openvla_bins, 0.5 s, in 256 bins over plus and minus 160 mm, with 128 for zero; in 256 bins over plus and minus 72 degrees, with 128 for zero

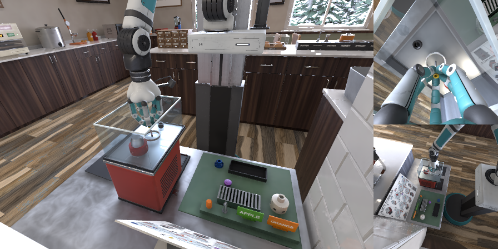R -131 -11 610, 5 85 53, -44 49 -75, 7, tips 0 -11 146, 11 -3 146, 8 10 146, -7 10 146, -10 -3 146. Base. Camera 576, -4 -85 -53

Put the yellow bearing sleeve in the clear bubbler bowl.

128 133 131 128 128 128 0 128 128 128 128 128 128 128 128 128 128 128 128 128 128 128 128 128 128
